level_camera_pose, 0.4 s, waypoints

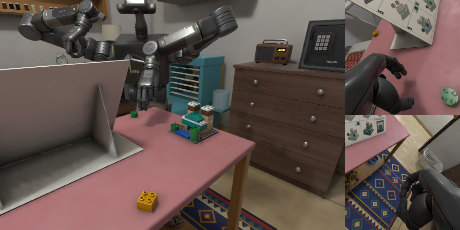R -410 84 880, 0 100 0, -53 0 -85, 0, tips 18 41 104, 21 53 106, 6 44 65, -10 42 58, -21 41 53. L -107 245 744, 0 100 -1, 11 1 99, 47, tips 15 -16 124, 24 -78 126, 6 -78 125, -10 -40 66, -21 -39 59. Base. Camera 317, 0 36 93, 100 0 0
R397521470500600500447500415000t500500500i500500500m500500500r500500500l500500500 L473561436500600499511501599047t500500500i500500500m500500500r500500500l500500500 B500500500

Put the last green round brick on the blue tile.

Rt501507497i500494496m500500498r499501498l500501499 L459566449500600500537500593047r500499500
